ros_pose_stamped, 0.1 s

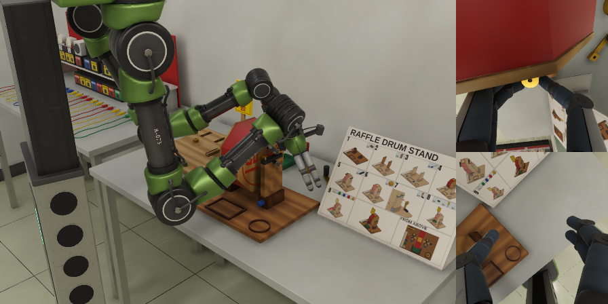R 516 -218 243, 34 -13 -93, -34 -94 1, 101, tips 0 -60 145, 12 58 147, -12 58 147. L 573 27 212, 0 0 -100, 100 1 0, 20, tips 0 18 145, 12 -20 146, -12 -18 147. Base. Camera -217 -1250 905, 39 82 -43, 90 -44 -3
right_pose: {position: {x: 0.5159, y: -0.2178, z: 0.2430}, orientation: {x: 0.968, y: -0.168, z: 0.182, w: 0.034}}
right_gripper: {position: 0.1011}
right_thumb: {thumb_x: 0.0000, thumb_y: -0.0597, thumb_z: 0.1455}
right_index: {index_x: 0.0115, index_y: 0.0584, index_z: 0.1466}
right_middle: {middle_x: -0.0115, middle_y: 0.0585, middle_z: 0.1465}
left_pose: {position: {x: 0.5734, y: 0.0272, z: 0.2121}, orientation: {x: 0.703, y: 0.711, z: 0.000, w: 0.001}}
left_gripper: {position: 0.0200}
left_thumb: {thumb_x: 0.0000, thumb_y: 0.0184, thumb_z: 0.1453}
left_index: {index_x: 0.0115, index_y: -0.0197, index_z: 0.1464}
left_middle: {middle_x: -0.0115, middle_y: -0.0176, middle_z: 0.1467}
base: {forward: 0.0000, left: 0.0000, turn_left: 0.000}

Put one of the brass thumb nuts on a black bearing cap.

right_pose: {position: {x: 0.5159, y: -0.2175, z: 0.2431}, orientation: {x: 0.968, y: -0.168, z: 0.182, w: 0.035}}
right_gripper: {position: 0.1018}
right_index: {index_x: 0.0115, index_y: 0.0587, index_z: 0.1465}
right_middle: {middle_x: -0.0115, middle_y: 0.0588, middle_z: 0.1464}
left_pose: {position: {x: 0.5811, y: 0.0240, z: 0.2563}, orientation: {x: 0.694, y: 0.720, z: -0.009, w: 0.002}}
left_gripper: {position: 0.0343}
left_thumb: {thumb_x: 0.0000, thumb_y: 0.0264, thumb_z: 0.1453}
left_index: {index_x: 0.0115, index_y: -0.0277, index_z: 0.1464}
left_middle: {middle_x: -0.0115, middle_y: -0.0276, middle_z: 0.1467}
